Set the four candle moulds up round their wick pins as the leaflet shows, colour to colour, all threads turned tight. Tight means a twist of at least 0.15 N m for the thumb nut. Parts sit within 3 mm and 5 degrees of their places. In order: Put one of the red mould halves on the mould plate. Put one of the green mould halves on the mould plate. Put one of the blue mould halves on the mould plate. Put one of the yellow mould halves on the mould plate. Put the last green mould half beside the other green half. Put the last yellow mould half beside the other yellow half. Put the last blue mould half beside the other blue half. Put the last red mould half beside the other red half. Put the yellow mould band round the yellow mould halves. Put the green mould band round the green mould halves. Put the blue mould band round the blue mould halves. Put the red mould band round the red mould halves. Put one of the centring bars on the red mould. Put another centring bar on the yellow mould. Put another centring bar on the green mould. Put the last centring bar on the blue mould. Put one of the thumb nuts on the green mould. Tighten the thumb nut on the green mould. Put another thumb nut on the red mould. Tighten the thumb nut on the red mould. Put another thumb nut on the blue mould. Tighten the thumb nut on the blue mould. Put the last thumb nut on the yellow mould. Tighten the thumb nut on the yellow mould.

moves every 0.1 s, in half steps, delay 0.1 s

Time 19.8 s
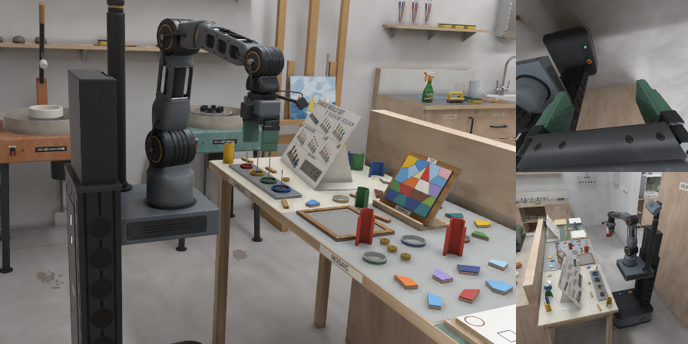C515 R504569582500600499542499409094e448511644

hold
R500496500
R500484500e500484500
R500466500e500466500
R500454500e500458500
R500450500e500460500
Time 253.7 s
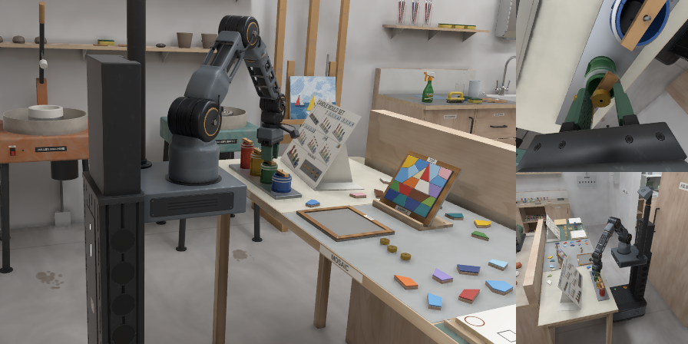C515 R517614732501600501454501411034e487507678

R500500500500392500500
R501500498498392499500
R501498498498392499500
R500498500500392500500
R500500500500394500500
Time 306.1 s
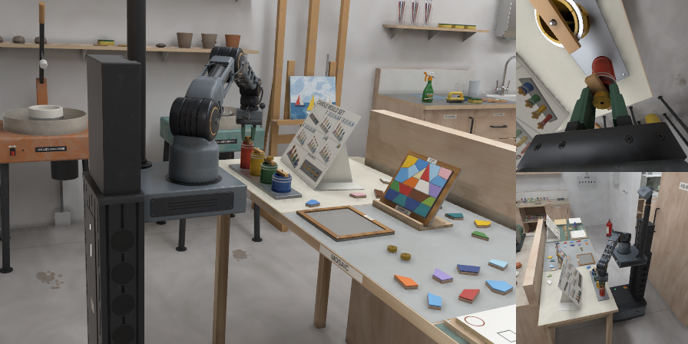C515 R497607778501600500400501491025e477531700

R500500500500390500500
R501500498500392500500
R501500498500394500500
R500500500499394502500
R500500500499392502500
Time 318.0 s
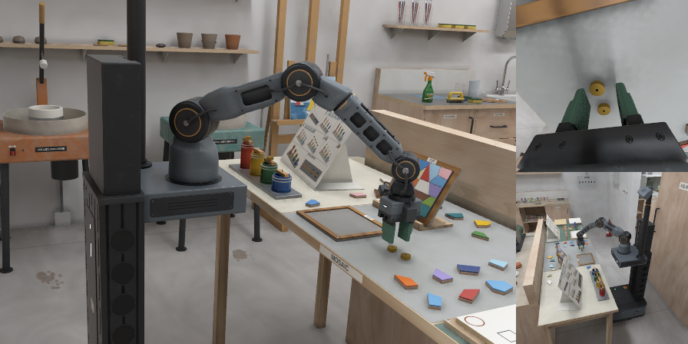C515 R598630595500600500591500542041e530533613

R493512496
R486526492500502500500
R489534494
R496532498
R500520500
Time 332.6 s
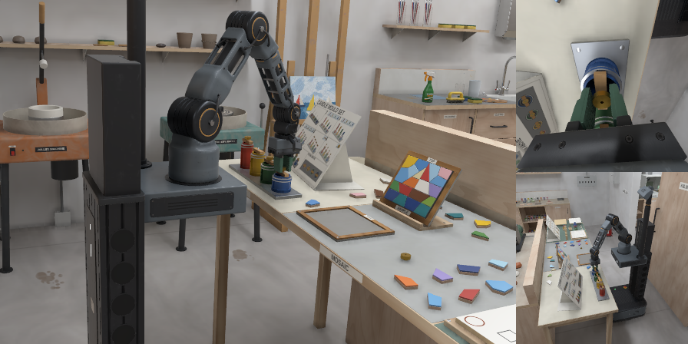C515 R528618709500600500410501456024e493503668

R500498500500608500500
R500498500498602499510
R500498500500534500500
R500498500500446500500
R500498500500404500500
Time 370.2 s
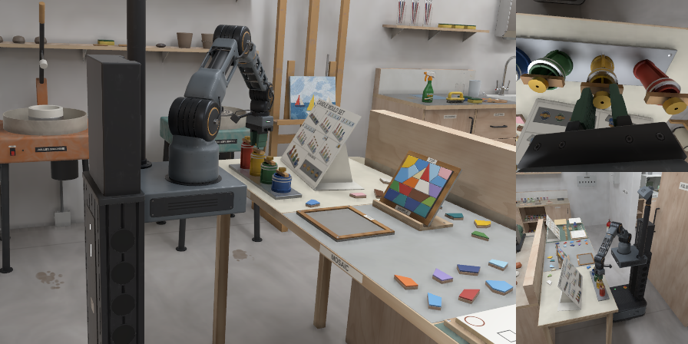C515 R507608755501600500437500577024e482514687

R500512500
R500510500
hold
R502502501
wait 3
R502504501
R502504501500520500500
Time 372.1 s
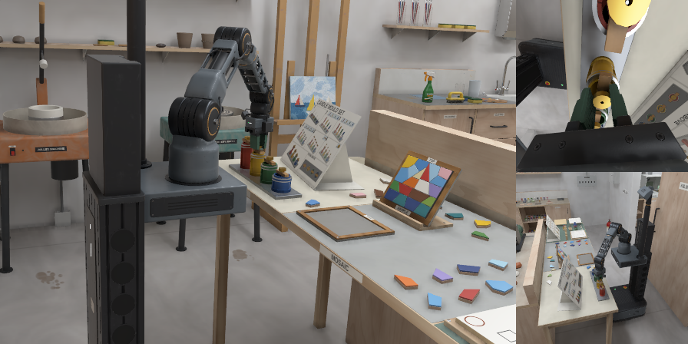C515 R507610755500600500578500562024e482515688

R500504496498606499500
R500504496498606499500
R500504496498604499500
R500504496498604499500
R500504496498604499500
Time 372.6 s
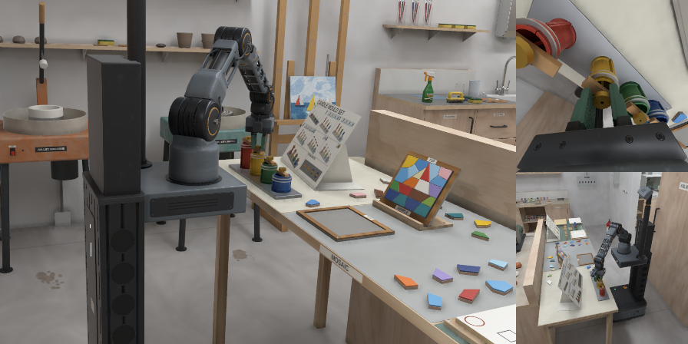C515 R507610755500600501595500469024e482515688

R497504496498606499500
R497504496498606499500
R497504496497606501500
R497502496497604501500
R496502498498604499500
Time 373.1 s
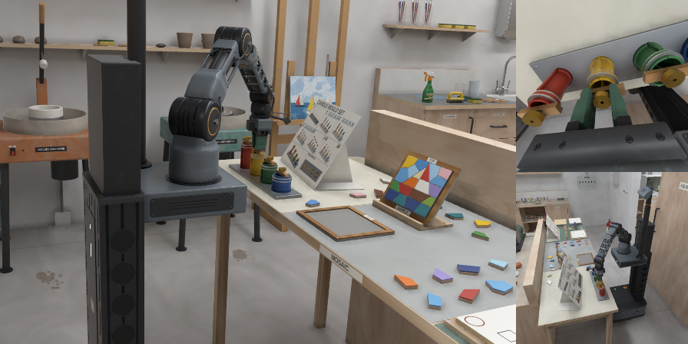C515 R508610755501600501536500407024e482515688

R496502498498606499500
R496502498500604500500
R498502499500604500500
R497502501500604500500
R497502501500604500500
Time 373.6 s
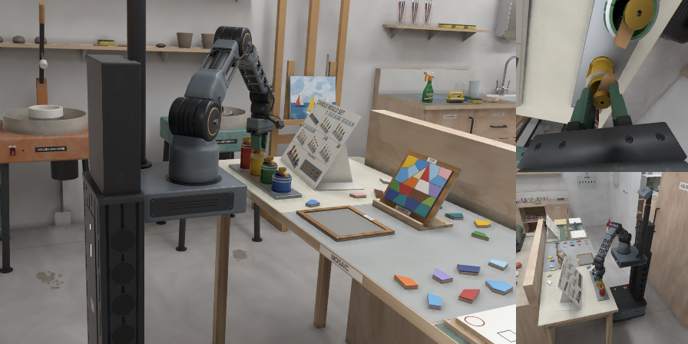C515 R508610755501600500434501425024e482515688

R497502501500604500500
R497502501500604500500
R499502502500566500510
R499502502500480500500
R499502502500416500500
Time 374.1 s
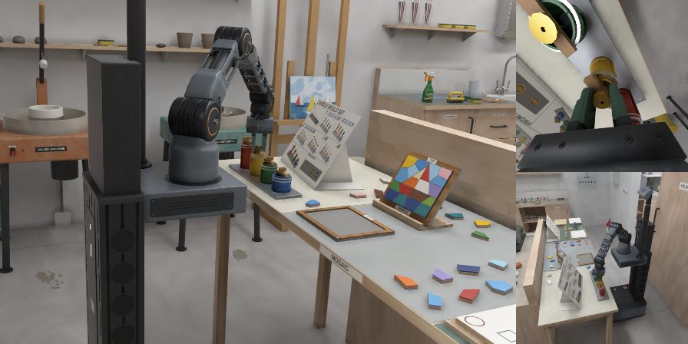C515 R507610755500600500400500499024e482515688

R499502502500396500500
R500502500500390500500
R500500500500392500500
R500500500499394502500
R500500500499392502500
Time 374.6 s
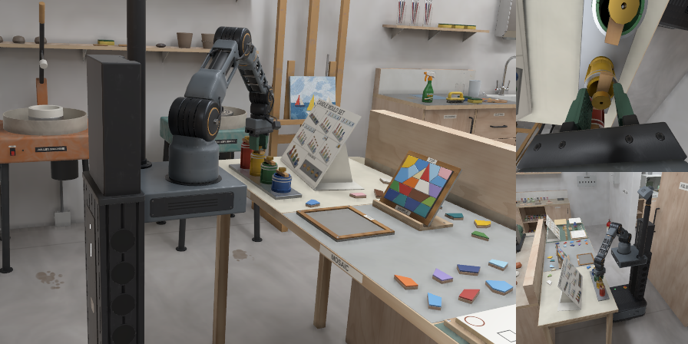C515 R507611755501600500439501421034e482516688

R500498500502394501500
R500498500502392501500
R500500500500392500500
R500502500500392500500
R500500500499390502500
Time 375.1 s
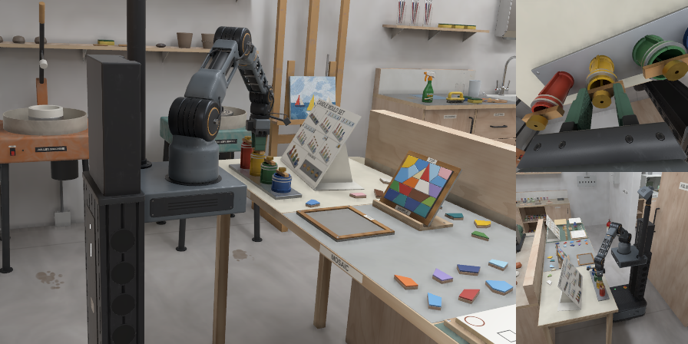C515 R507611755501600500535500406034e482516688

R501498498499392502500
R501500498500392500500
R500500500500392500500
R500500500500394500500
R500500500500392500500
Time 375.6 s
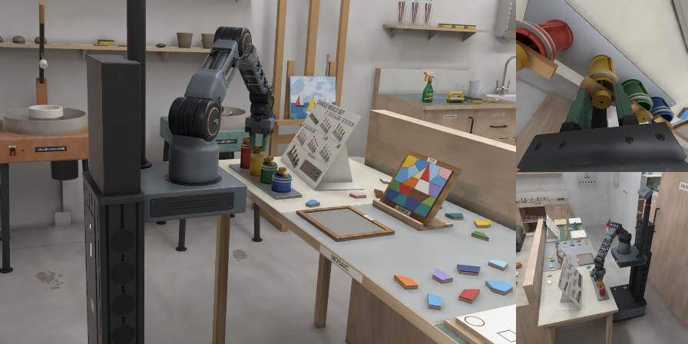C515 R507611755501600500598499482034e482516688

R500500500499392502500
R500500500499392502500
R500500500502392501500
R500498500502394501500
R500498500500394500500
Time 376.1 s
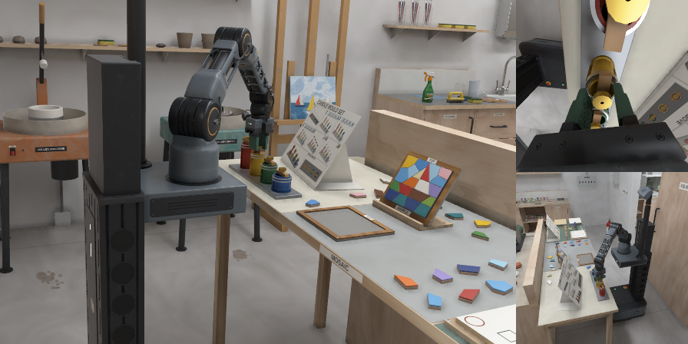C515 R507611755500600500565500576034e482516688

R500500500500394500500
R500502500499392502500
R500500500499392502500
R500500500502394501466
R500500500502394501500
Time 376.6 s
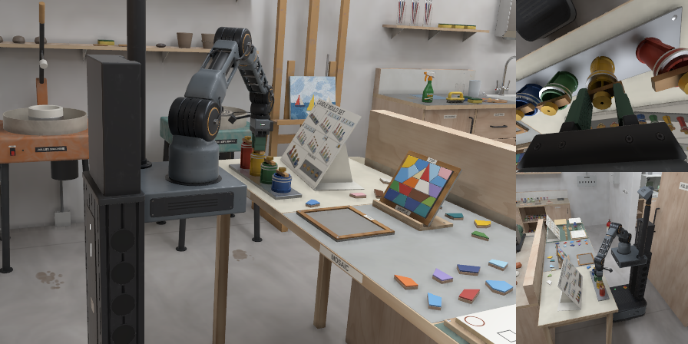C515 R507611755500600499469501595034e482516689

R501500498500414500500
R501500498500456500500
hold
R500498500
R500498500500500500500
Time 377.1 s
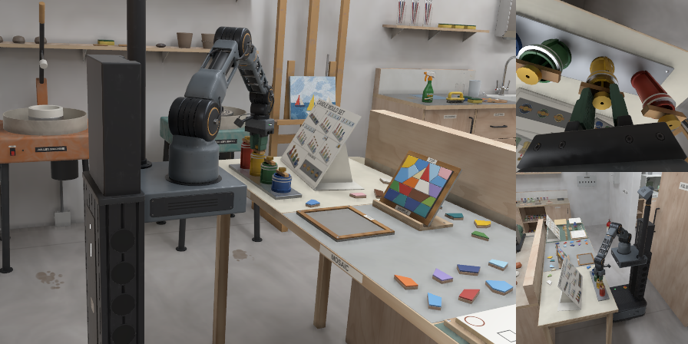C515 R507611755500600500421500561025e482516688

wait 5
R500496500
hold
hold
R500496500500546500500
R500496500500592500500
R500496500500606500500
R500496500500606500500
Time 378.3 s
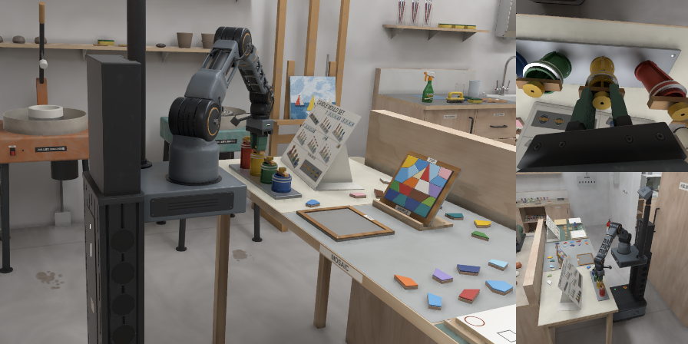C515 R507611755500600500446500584024e482516688

R501496498498608499500
R501496498498608499500
R501496498498608499500
R501496498498608499500
R501496498498606499500
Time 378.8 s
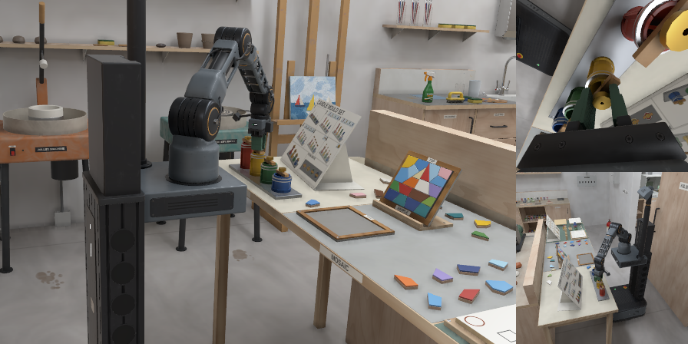C515 R507611755500600500544500590024e482516688

R501496498498608499500
R501496498498608499500
R499496497498606499500
R499496497498608499500
R499496497498608499500
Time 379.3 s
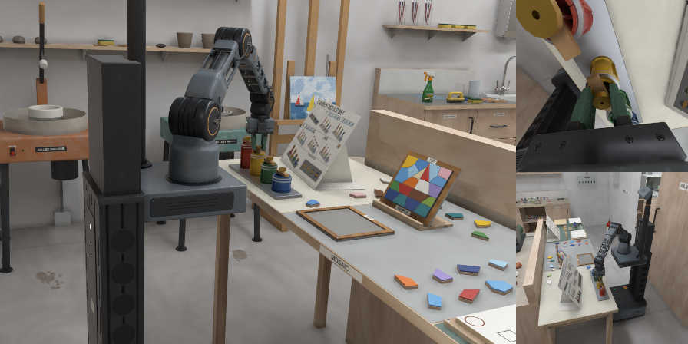C515 R507611755500600500598500519024e482516688

R499496497499608497500
R499496497499608497500
R499496497498606499500
R499496497498608499500
R499496497498606499500
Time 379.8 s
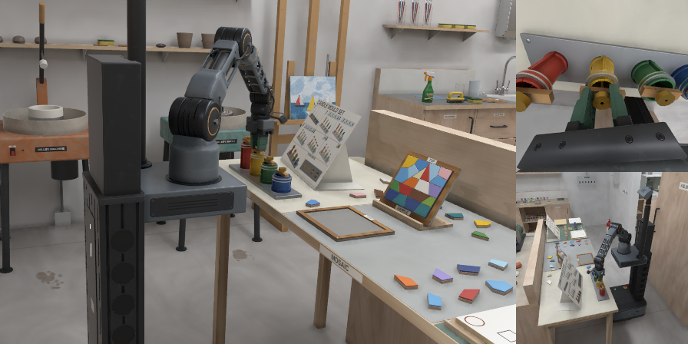C515 R508611755500600500559500419024e482516688

R499496497498610499500
R498496499498610499500
R498496499498608499500
R498496499498608499500
R498496499500606500500
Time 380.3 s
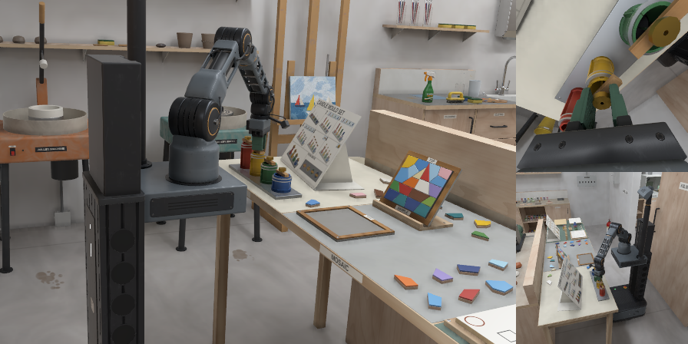C515 R508611755500600500471500404024e482516688

R498496499500608500500
R498496499500608500500
R500496500498610499500
R500496500498592499510
R500496500501516498500
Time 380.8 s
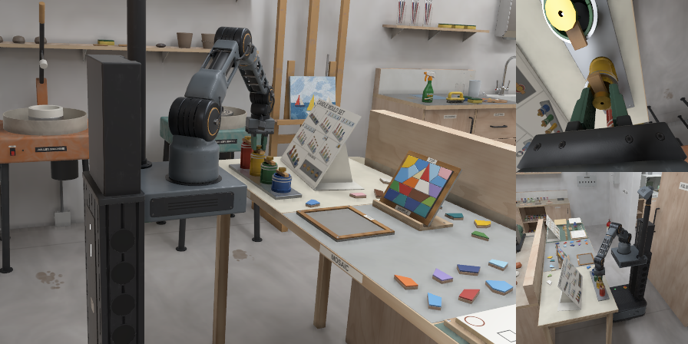C515 R507611755500600500401500486024e482516688

R500496500501434498500
R500496500500398500500
R498498499499392502500
R500502500499392502500
R500502500500392500500
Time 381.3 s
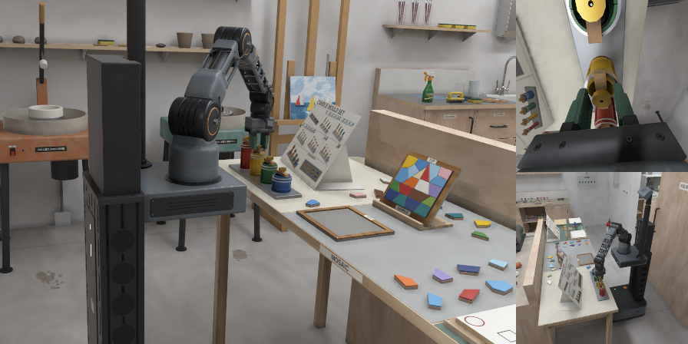C515 R507610755500600500419500442034e482515688

R501500498502394501500
R501498498502392501500
R500500500500392500500
R500500500499392502500
R500500500499394502500
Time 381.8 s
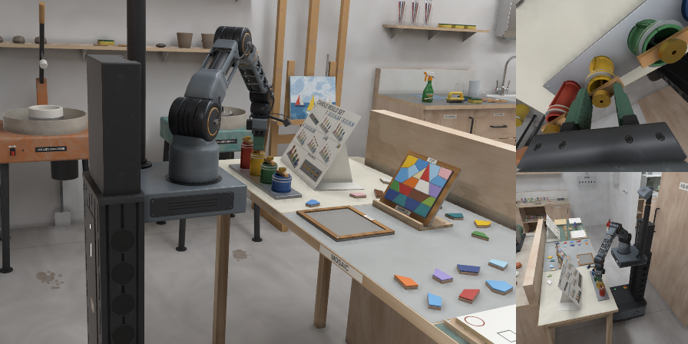C515 R507610755501600500508500400034e482515688

R501500498500392500500
R500500500500392500500
R500500500500392500500
R500500500500394500500
R500498500499394502500
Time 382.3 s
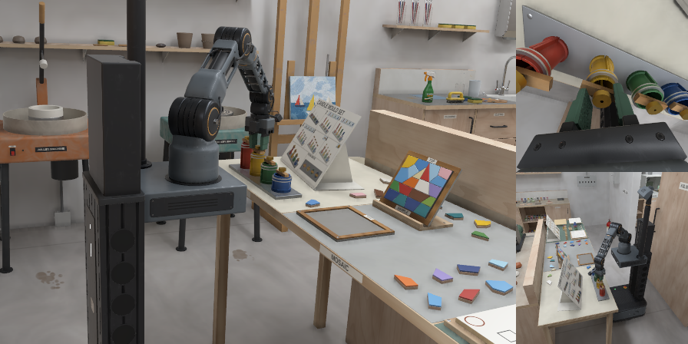C515 R507610755501600500590499456034e482516688

R500500500499392502500
R500500500502390501500
R500500500502394501500
R500498500500394500500
R500500500500392500500
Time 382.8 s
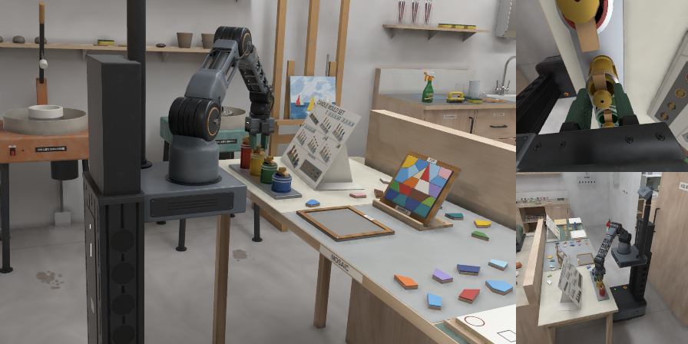C515 R507610755500600500589499545034e482515688

R500500500500392500500
R501500498500392500500
R500500500499392502500
R500500500499394502500
R500500500500392500466
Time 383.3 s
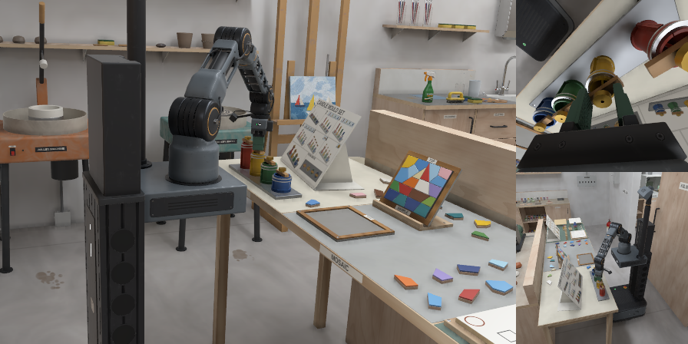C515 R507610755500600500498500600034e482516688

R501500498502394501500
R500498500502402501500
R500498500500438500500
hold
hold
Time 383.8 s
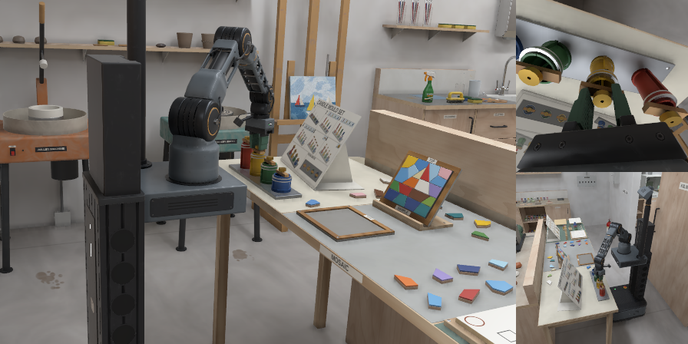C515 R507610755501600500421500562026e482515688

R500500500500500500500
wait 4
R500502500
hold
hold
R500504500500546500500
R500504500500592500500
R500504500500606500500
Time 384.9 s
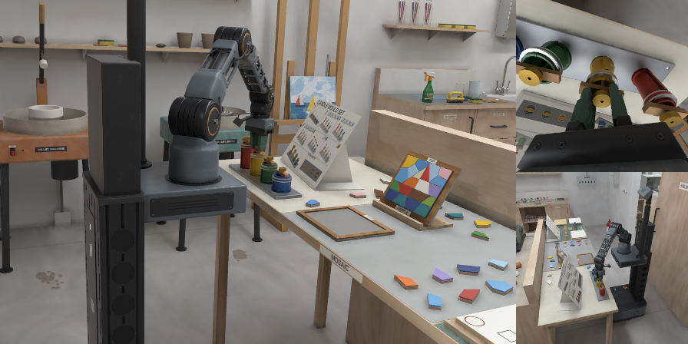C515 R507610755501600500430500571024e482515688

R500504500500608500500
R500504500500610500500
R501502498498610499500
R501502498498608499500
R501502498498610499500
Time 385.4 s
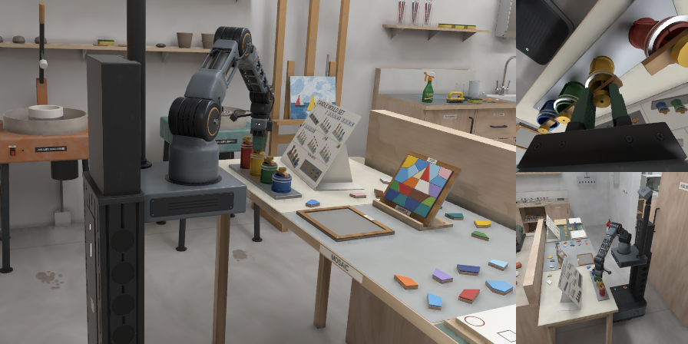C515 R507610755500600500524500597024e482516688

R501502498498608499500
R501502498498608499500
R501502498500608500500
R499502497501606498500
R499502497498608499500
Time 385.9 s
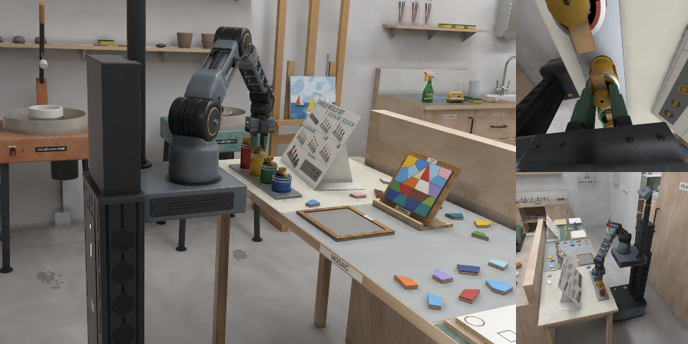C515 R507610755500600500595500530024e482516688

R499502497498608499500
R499502497498610499500
R499502497498608499500
R499502497498608499500
R499502497498606499500
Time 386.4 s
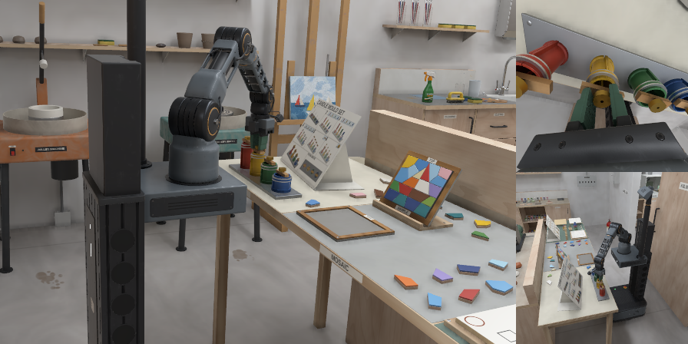C515 R507610755500600500581500441024e482516688

R499502497498606499500
R499502497498606499500
R498502499498608499500
R498502499498608499500
R498502499500608500500
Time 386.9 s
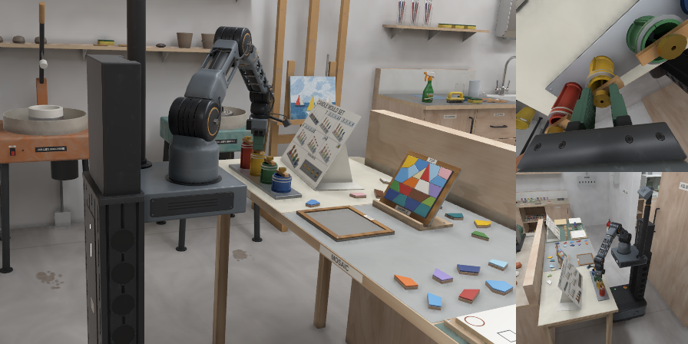C515 R507610755501600500482500402024e482516688

R498502499500608500500
R498502499500608500500
R500502500498608499500
R500502500498608499500
R500502500500592500510
